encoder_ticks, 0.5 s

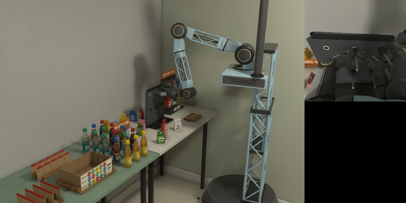R joints -5 69 13 129 26 -101 86, 686 57 1062, 95 -25 -18, -25 -97 2, 0, tips 0 -12 175, 30 94 176, 0 11 177, -30 94 176. Torso joints 772. Base. Camera -306 2625 1901, 36 -88 -31, -92 -38 0
1995,2832,2195,3521,2342,899,3023,0,0,-12,175,30,94,176,0,11,177,-30,94,176,772,0,0,2048

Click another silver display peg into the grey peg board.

2000,2827,2190,3503,2332,922,3016,0,0,-5,172,30,95,176,0,-5,171,-30,95,176,772,0,0,2048
